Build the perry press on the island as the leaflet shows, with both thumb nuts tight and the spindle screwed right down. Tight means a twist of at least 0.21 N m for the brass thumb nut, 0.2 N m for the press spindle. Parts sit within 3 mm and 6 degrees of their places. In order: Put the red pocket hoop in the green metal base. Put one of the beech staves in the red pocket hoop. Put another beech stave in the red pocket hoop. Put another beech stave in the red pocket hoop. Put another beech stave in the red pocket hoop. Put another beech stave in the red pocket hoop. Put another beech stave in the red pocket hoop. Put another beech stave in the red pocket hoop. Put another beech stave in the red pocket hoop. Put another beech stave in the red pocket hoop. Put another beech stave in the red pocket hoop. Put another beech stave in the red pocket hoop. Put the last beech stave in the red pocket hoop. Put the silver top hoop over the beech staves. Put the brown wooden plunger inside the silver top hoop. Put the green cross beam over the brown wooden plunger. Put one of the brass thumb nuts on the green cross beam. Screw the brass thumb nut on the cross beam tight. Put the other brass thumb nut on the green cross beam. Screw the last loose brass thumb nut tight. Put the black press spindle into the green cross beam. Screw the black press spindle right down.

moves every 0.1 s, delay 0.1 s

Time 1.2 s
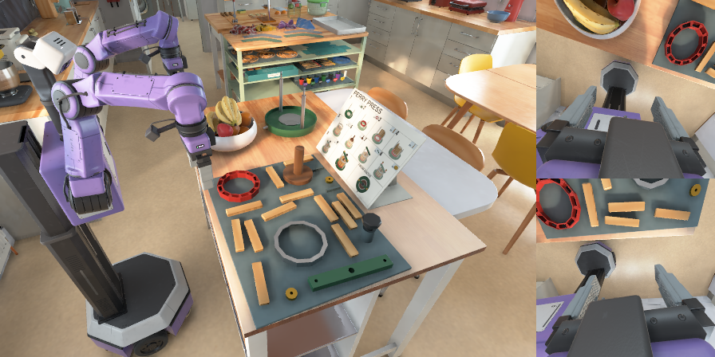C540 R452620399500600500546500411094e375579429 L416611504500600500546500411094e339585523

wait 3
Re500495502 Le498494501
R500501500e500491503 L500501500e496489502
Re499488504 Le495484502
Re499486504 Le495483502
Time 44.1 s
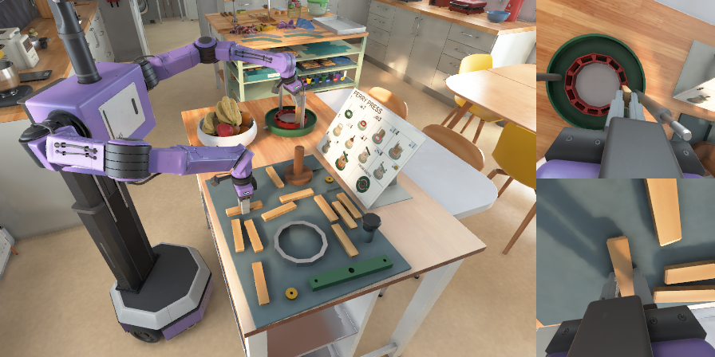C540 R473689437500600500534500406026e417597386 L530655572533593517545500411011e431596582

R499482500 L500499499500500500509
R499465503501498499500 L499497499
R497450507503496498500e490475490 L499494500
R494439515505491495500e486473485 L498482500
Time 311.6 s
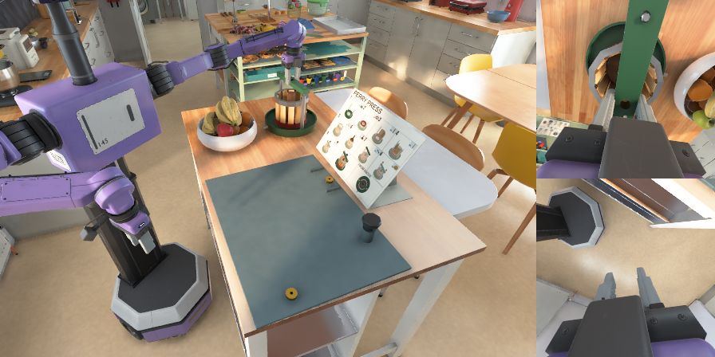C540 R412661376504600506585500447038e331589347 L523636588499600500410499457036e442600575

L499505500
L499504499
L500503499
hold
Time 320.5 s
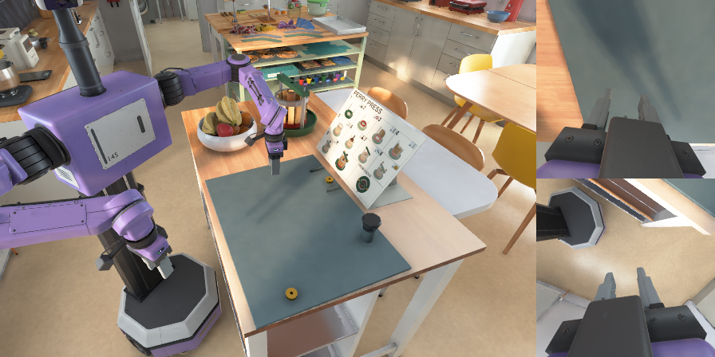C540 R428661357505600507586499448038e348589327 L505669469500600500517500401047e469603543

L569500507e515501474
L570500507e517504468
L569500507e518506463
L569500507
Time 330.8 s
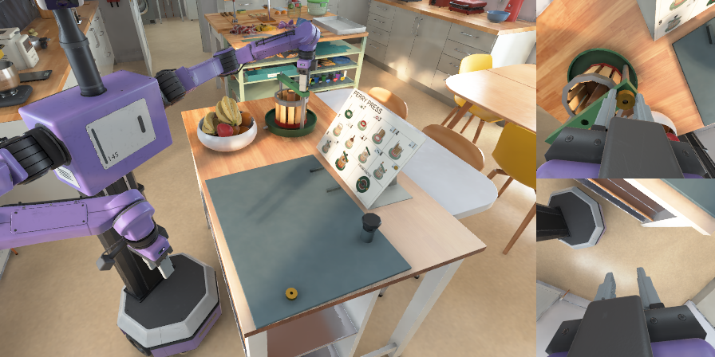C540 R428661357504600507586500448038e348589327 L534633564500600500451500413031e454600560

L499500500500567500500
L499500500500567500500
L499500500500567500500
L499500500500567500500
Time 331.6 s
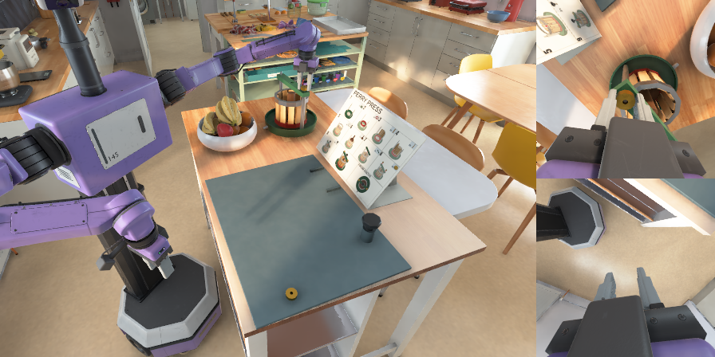C540 R428661357504600507586500448038e348589327 L535633564500600500412500548031e454600559

L499500500500567500500
L499500500500567500500
L499500500500567500500
L499500500500566500500
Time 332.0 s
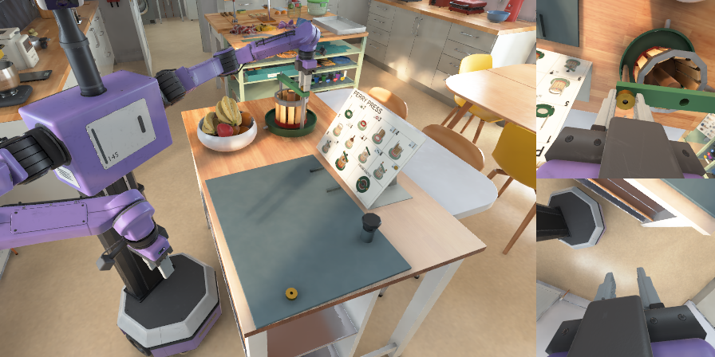C540 R428661357504600507586500448038e348589327 L535633564500600501471500596031e454600560

L499500500500562500500
L499500500500554500500
L499500500500537500500
hold
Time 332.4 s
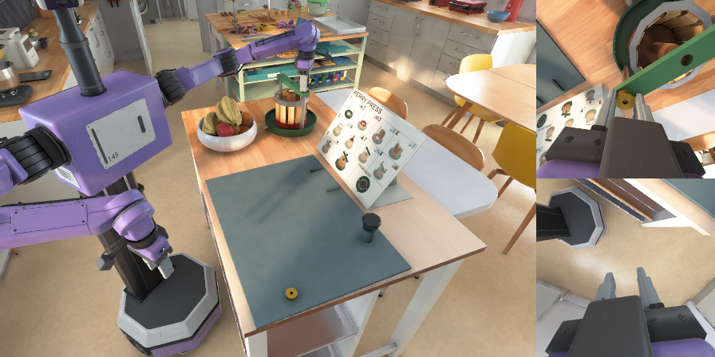C540 R428661357504600507586500448038e348589327 L535633564501600500539499592031e453601560

hold
hold
hold
L499500500500483500515
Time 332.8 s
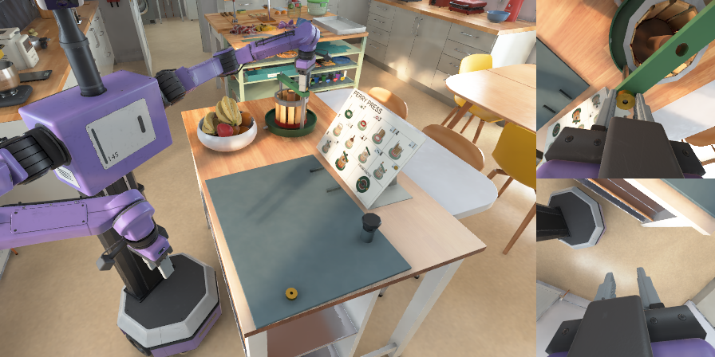C540 R428661357504600507586500448038e348589327 L535633564501600500548499588031e453601560

L499500500500465500510
L499500500500447500500
L499499500500437500500
L500499500500432500500
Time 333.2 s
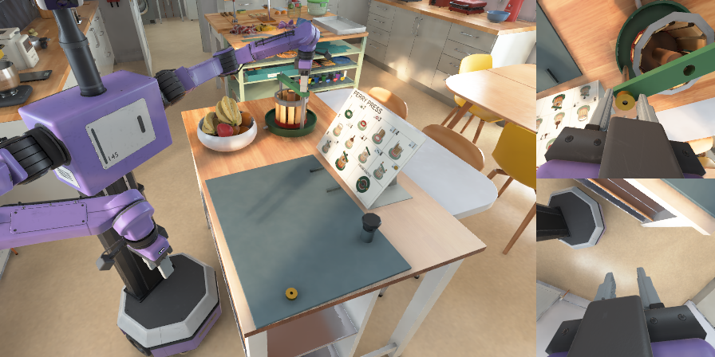C540 R428661357504600507586500448038e348589327 L534633564500600500510500599041e453601560

L500500500500430500500
L500500500500430500500
L500500500500430500500
L500500500500430500500
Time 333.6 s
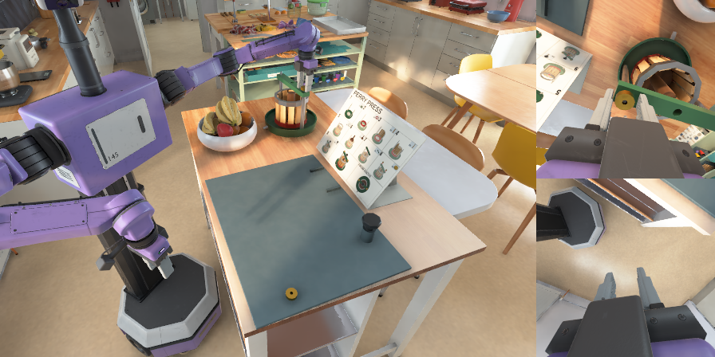C540 R428661357504600507586500448038e348589327 L534633564500600500435500576041e453600560

L500500499500430500500
L500500499500430500500
L500499499500430500500
L499499500500430500500
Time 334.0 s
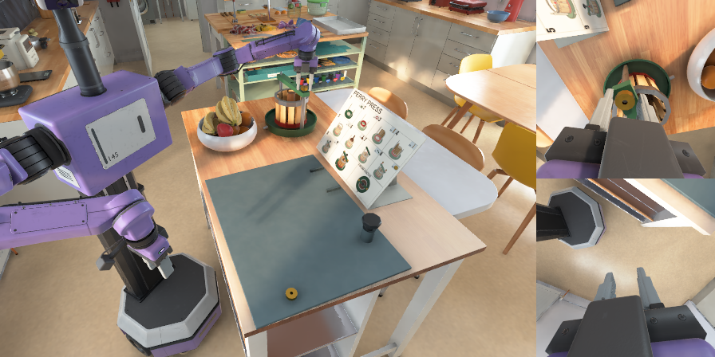C540 R428661357504600507586500448038e348589327 L534633564500600500400500505041e454600560

L499499500500430500500
L499500500500430500500
L500500500500430500500
L500500500500430500500
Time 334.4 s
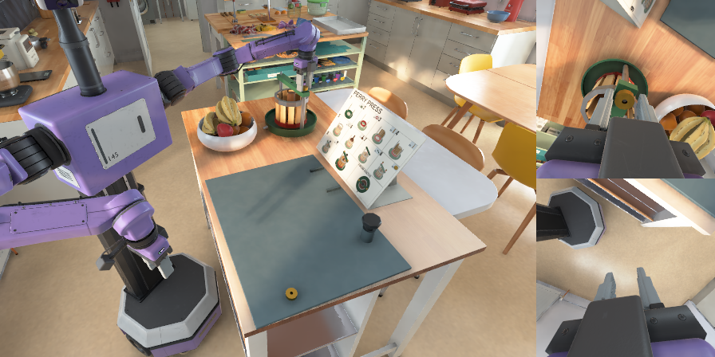C540 R428661357504600507586500448038e348589327 L534633564500600500428500431041e453600560

L500500500500430500500
L500500500499429500500
L500500500499429500500
L500500500500430500500
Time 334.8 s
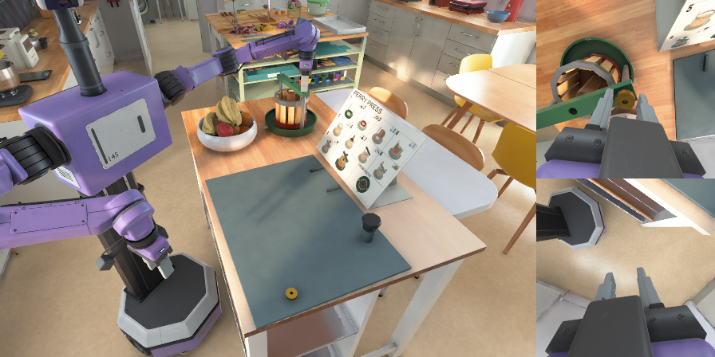C540 R428661357504600507586500448038e348589327 L534633564500600500501500400041e453600560

L500500500500430500500
L500499500500430500500
L500500500500431500500
L500500500500435500500
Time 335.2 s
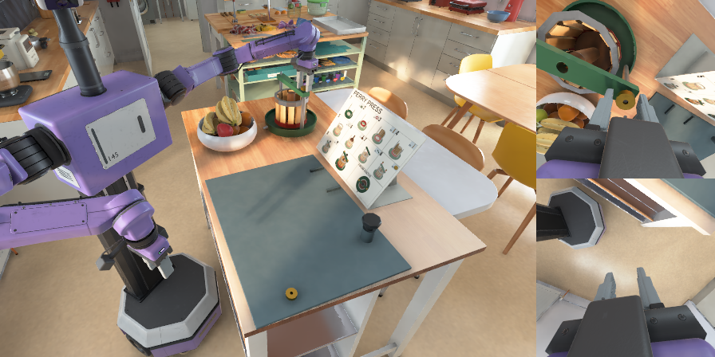C540 R428661357504600507586500448038e348589327 L534633564500600500574500433041e453600560

L500500500500444500500
L500500500500462500500
hold
hold
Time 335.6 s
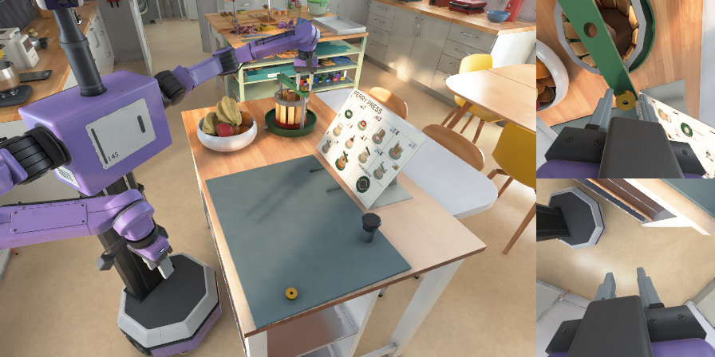C540 R428661357504600507586500448038e348589327 L534633564500600500599500486041e453600560

hold
hold
L499500500500500500460
hold
hold
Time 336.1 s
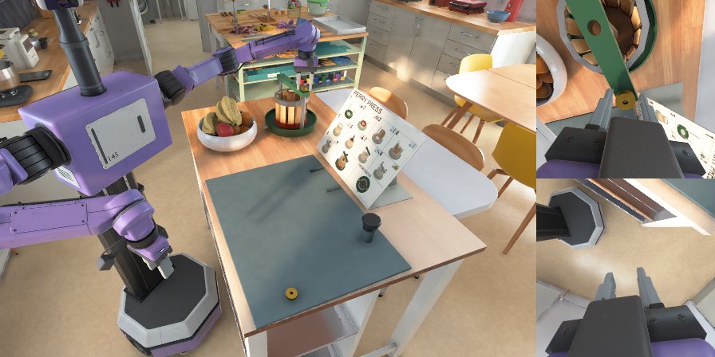C540 R428661357504600507586500448038e348589327 L534633564500600500599500488037e453600560

hold
L499500500500509500500
L499500500500525500500
L499500500500544500500
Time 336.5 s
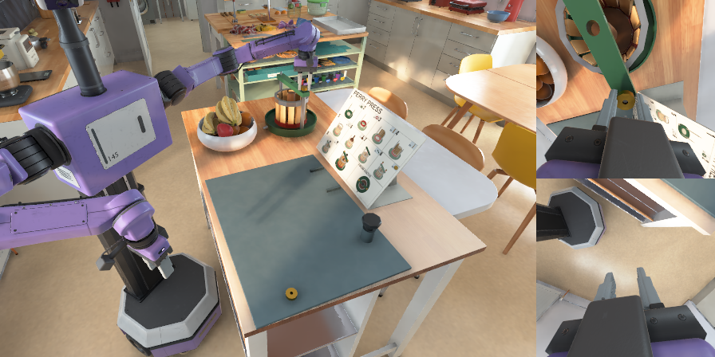C540 R428661357504600507586500448038e348589327 L534633564500600500599500484029e453600560

L499500500500558500500
L499500500500566500500
L499500500500569500500
L499500500500570500500
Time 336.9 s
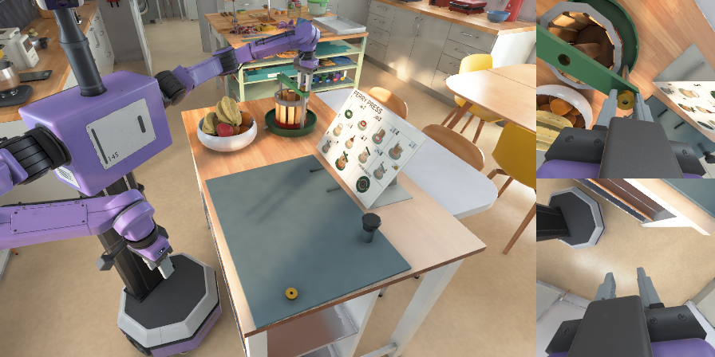C540 R428661357504600507586500448038e348589327 L535633564500600500561500421029e453600560

L499500500500570500500
L499500500500570500500
L499500500500570500500
L499500500500571500500
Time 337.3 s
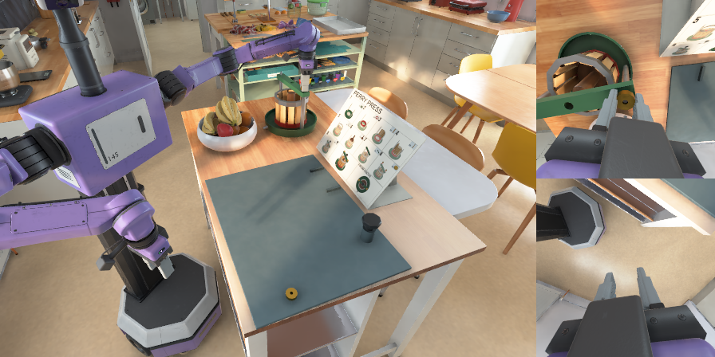C540 R428661357504600507586500448038e348589327 L535633564500600500494500400029e453600560

L499500500500571500500
L499500500500571500500
L499500500500570500500
L499500500500570500500
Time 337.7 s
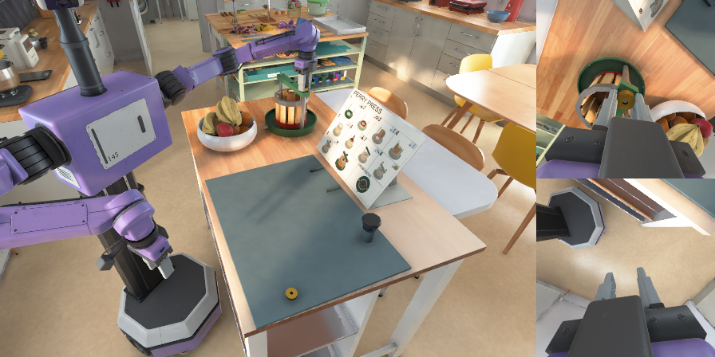C540 R428661357504600507586500448038e348589327 L534633564500600500423500436029e453600560

L499500500500570500500
L499500500500571500500
L499500500500571500500
L499500500500571500500
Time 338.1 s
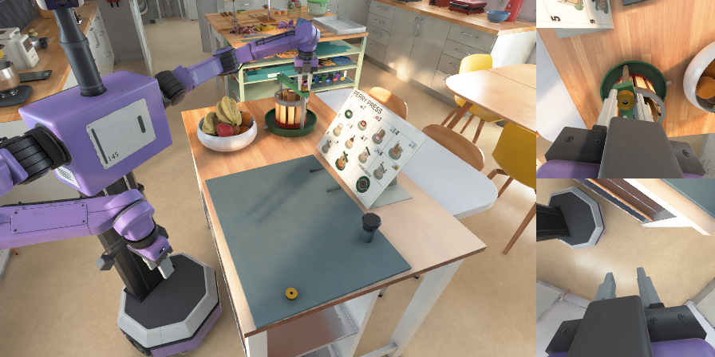C540 R428661357504600507586500448038e348589327 L534633564500600500401500512029e453600560

L499500500500570500500
L499500500500570500500
L499500500500570500500
L499500500500571500500
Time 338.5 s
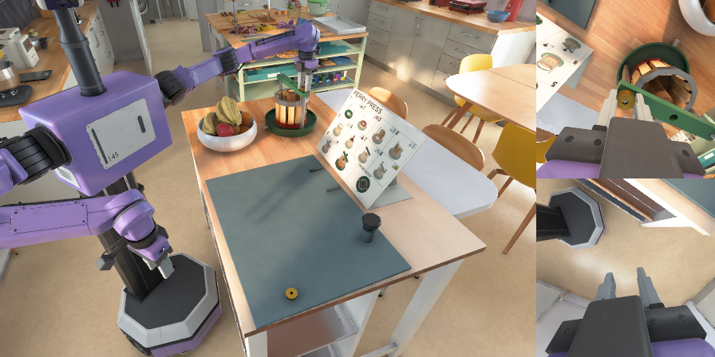C540 R428661357504600507586500448038e348589327 L534633564500600500441500580029e453600560

L499500500500571500500
L499500500500568500500
L499500500500562500500
L499500500500547500500
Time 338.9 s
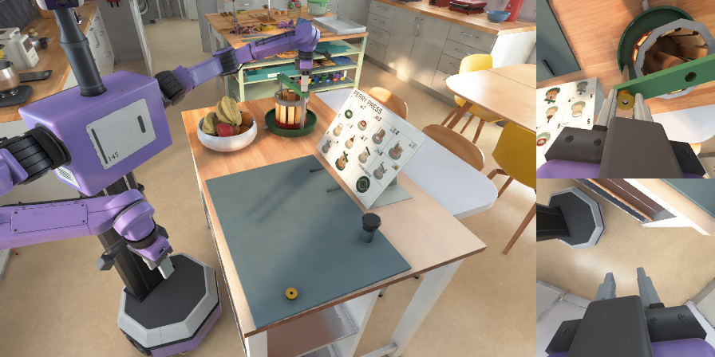C540 R428661357504600507586500448038e348589327 L534633564500600500517500599029e453600560

L499500500500528500500
hold
hold
hold
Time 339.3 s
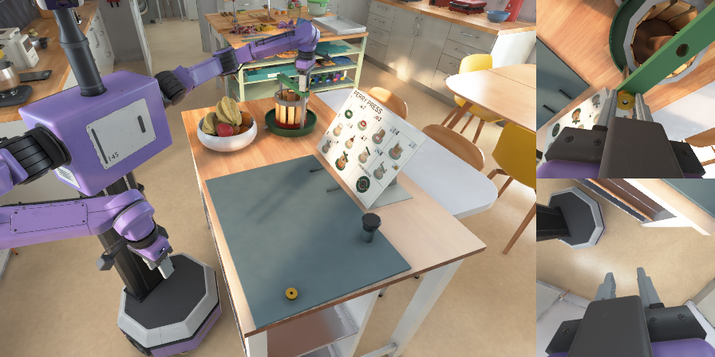C540 R428661357504600507586500448038e348589327 L534633564500600500548500588029e453600560

hold
L499500500500483500514
L499500500500465500512
L499500500500447500500
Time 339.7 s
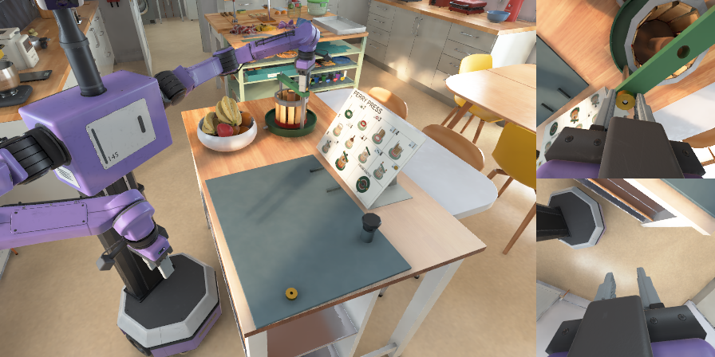C540 R428661357504600507586500448038e348589327 L534633564500600500541500591043e453600560

L500500500500437500500
L500499500500432500500
L500499500500430500500
L500500500500430500500
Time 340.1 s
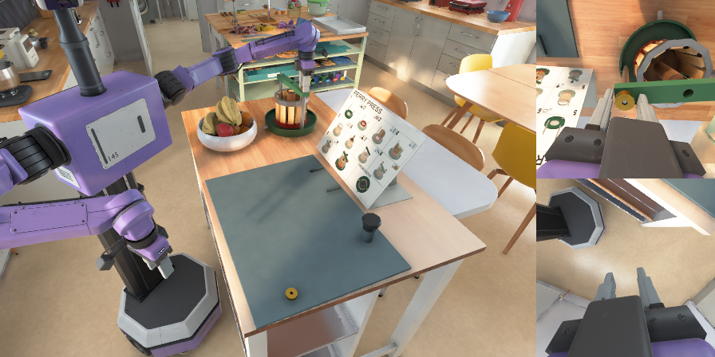C540 R428661357504600507586500448038e348589327 L534633564500600500471500596041e453600560

L500500500500430500500
L500500499500430500500
L500500499500430501500
L500500499500430501500
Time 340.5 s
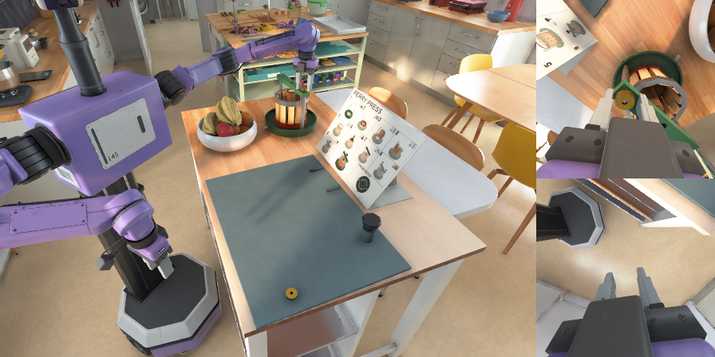C540 R428661357504600507586500448038e348589327 L534633564500600500410500544041e453599560

L500499500500430500500
L500499501500430500500
L499500501500430500500
L499500500500430500500
